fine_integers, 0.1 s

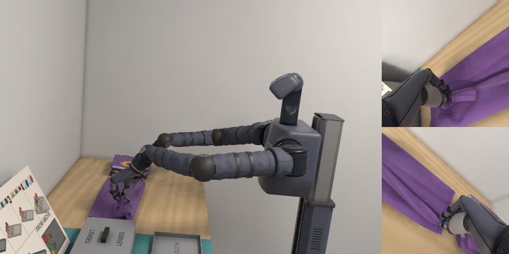R 656 -270 831, 0 0 -100, 100 2 0, 0, tips 15 39 125, 22 51 126, 5 51 126, -12 47 122, -28 49 109. L 699 72 866, 0 0 -100, -100 -2 0, 0, tips 14 -40 125, 23 -50 126, 4 -49 125, -13 -47 122, -27 -49 110. Base. Camera 464 1725 1536, -1 -98 -21, -100 -1 9
65648,-26975,83082,21965,22439,-20,0,1467,3902,12522,2211,5129,12597,469,5098,12577,-1231,4656,12194,-2788,4894,10903,69888,7247,86624,22430,-21964,-9,0,1401,-4015,12459,2270,-5046,12577,427,-4944,12529,-1298,-4701,12195,-2718,-4868,10960,0,0,0

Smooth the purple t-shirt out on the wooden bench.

65648,-26978,83085,21961,22437,-21,0,1950,7477,10740,1872,3108,11688,496,4119,12074,-1231,4649,12194,-2778,4891,10903,68557,7196,87923,22410,-21955,-33,0,1959,-7355,10719,1830,-2977,11578,494,-3951,12023,-1298,-4695,12196,-2710,-4865,10960,-1,0,-5
